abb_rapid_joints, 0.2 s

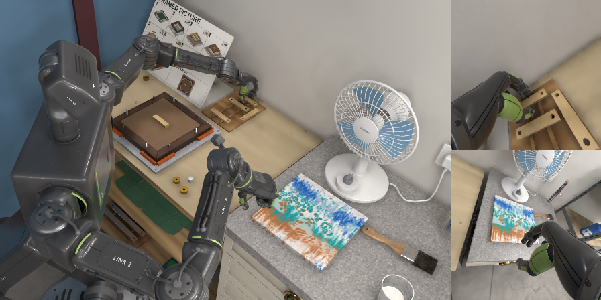R joints 93 30 -74 108 67 -86 56, 491 -38 227, 0 0 -100, 94 34 0, 33, tips 15 23 124, 23 71 125, 6 71 125, -10 40 66, -21 39 60. L joints 75 75 -92 69 53 -44 61, 514 657 26, 9 9 -99, -69 -71 -12, 23, tips 15 -27 124, 24 -65 125, 6 -66 126, -10 -41 66, -22 -39 60. Torso joints 380. Base. Camera 341 -831 1191, 5 71 -70, 100 1 8
T_ROB_R: MoveAbsJ [93.1,30.2,-73.7,107.7,66.8,-85.5,55.9], vmax, fine, tool0;
T_ROB_R: g_MoveTo 33.5;
T_ROB_R: Set_thumb [14.6,22.7,124.0];
T_ROB_R: Set_index [23.1,71.2,125.0];
T_ROB_R: Set_middle [6.4,71.1,124.9];
T_ROB_R: Set_ring [-9.7,40.3,65.7];
T_ROB_R: Set_little [-21.0,38.8,59.6];
T_ROB_L: MoveAbsJ [75.4,75.3,-92.2,68.9,53.0,-43.8,61.2], vmax, fine, tool0;
T_ROB_L: g_MoveTo 23.1;
T_ROB_L: Set_thumb [15.1,-27.5,124.5];
T_ROB_L: Set_index [23.5,-65.4,125.4];
T_ROB_L: Set_middle [6.1,-65.7,125.6];
T_ROB_L: Set_ring [-9.7,-40.5,66.0];
T_ROB_L: Set_little [-21.6,-38.9,59.7];
Set_torso [379.7];
Set_base [0.0,0.0,0.0];

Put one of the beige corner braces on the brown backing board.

T_ROB_R: g_MoveTo 33.7;
T_ROB_R: Set_thumb [14.8,21.8,124.0];
T_ROB_R: Set_index [23.1,72.0,125.1];
T_ROB_R: Set_middle [6.3,71.9,124.9];
T_ROB_R: Set_ring [-9.7,40.3,65.3];
T_ROB_R: Set_little [-21.6,38.7,59.6];
T_ROB_L: MoveAbsJ [75.1,75.4,-92.2,69.0,52.7,-43.6,61.7], vmax, fine, tool0;
T_ROB_L: g_MoveTo 15.5;
T_ROB_L: Set_thumb [15.1,-31.9,124.4];
T_ROB_L: Set_index [23.5,-60.6,125.3];
T_ROB_L: Set_middle [6.1,-60.9,125.5];
T_ROB_L: Set_ring [-9.8,-40.8,66.1];
T_ROB_L: Set_little [-21.4,-39.3,59.5];
